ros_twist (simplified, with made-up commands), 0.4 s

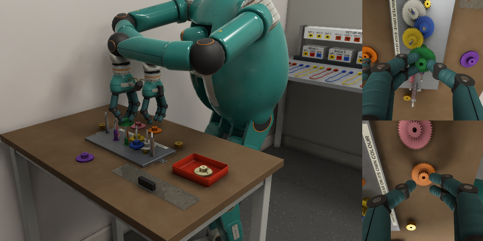R 338 58 52, -1 0 -100, -91 -41 1, 21, tips 0 -20 146, 12 19 147, -12 19 147. L 469 150 108, -1 1 -100, 91 41 -1, 10, tips 0 14 145, 12 -13 147, -12 -13 146. Base. Camera 741 1223 506, -38 -86 -35, -92 40 0

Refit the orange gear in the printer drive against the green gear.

right_twist: {linear: {x: -0.003, y: -0.001, z: -0.030}, angular: {x: 0.00, y: 0.00, z: 0.00}}
right_gripper: {position: 0.021}
right_thumb: {thumb_x: 0.000, thumb_y: 0.000, thumb_z: 0.000}
right_index: {index_x: 0.000, index_y: 0.000, index_z: 0.000}
right_middle: {middle_x: 0.000, middle_y: 0.000, middle_z: 0.000}
left_twist: {linear: {x: 0.002, y: 0.001, z: -0.006}, angular: {x: 0.00, y: 0.00, z: 0.00}}
left_gripper: {position: 0.000}
left_thumb: {thumb_x: 0.000, thumb_y: 0.000, thumb_z: 0.000}
left_index: {index_x: 0.000, index_y: 0.000, index_z: 0.000}
left_middle: {middle_x: 0.000, middle_y: 0.000, middle_z: 0.000}
cmd_vel: {linear: {x: 0.000, y: 0.000}, angular: {z: 0.000}}
